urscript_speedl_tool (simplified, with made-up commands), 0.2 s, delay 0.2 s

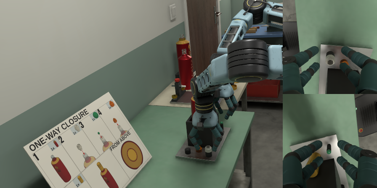R 259 591 1230, 0 100 0, 75 0 -66, 28, tips 19 -22 131, 19 22 131, -19 22 131, -19 -22 131. L 150 602 1019, 0 100 0, -93 0 37, 41, tips 19 29 131, 19 -29 131, -19 -29 131, -19 29 131. Base. Camera 673, -5 35 94, 99 14 0

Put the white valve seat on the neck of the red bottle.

right: speedl(in_tool([0.000, 0.000, 0.000, 0.00, 0.00, 0.00]), a=5)
right: rq_move(192)
right: set_thumb([0.000, 0.000, 0.000])
right: set_index([0.000, 0.000, 0.000])
right: set_middle([0.000, 0.000, 0.000])
right: set_ring([0.000, 0.000, 0.000])
left: speedl(in_tool([-0.001, 0.000, 0.046, 0.00, 0.00, 0.00]), a=5)
left: rq_move(161)
left: set_thumb([0.000, 0.000, 0.000])
left: set_index([0.000, 0.000, 0.000])
left: set_middle([0.000, 0.000, 0.000])
left: set_ring([0.000, 0.000, 0.000])
set_base([0.000, 0.000, 0.00])
